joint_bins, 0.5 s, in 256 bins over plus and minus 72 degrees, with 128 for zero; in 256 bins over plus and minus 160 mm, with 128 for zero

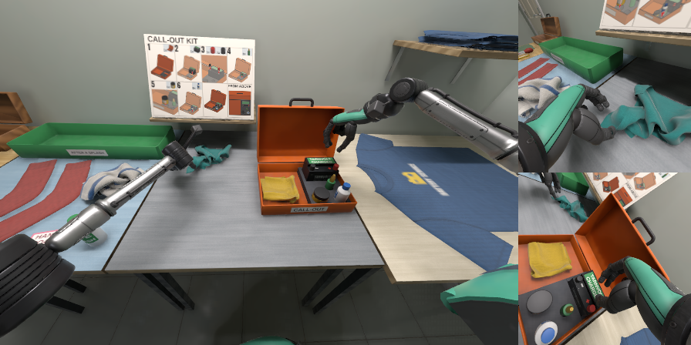R joints 65 77 -44 92 92 -66 -14, 558 -408 978, 0 0 -100, 91 42 0, 22, tips 15 28 124, 24 65 125, 6 65 125, -10 40 66, -21 39 59. L joints 69 13 -63 60 11 -65 106, 750 83 836, 41 -29 -87, -68 -73 -8, 40, tips 15 -19 124, 23 -74 125, 6 -74 125, -10 -40 66, -21 -39 59. Torso joints 221. Base. Head -16 33. Camera 165 -25 1278, 71 -23 -66, -27 -96 4

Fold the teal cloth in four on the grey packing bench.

128 127 128 127 128 128 128 59 128 128 128 128 128 128 128 128 128 128 128 128 128 128 128 126 125 127 121 125 134 130 105 128 128 128 128 128 128 128 128 128 128 128 128 128 128 128 128 128 128 128 128 128
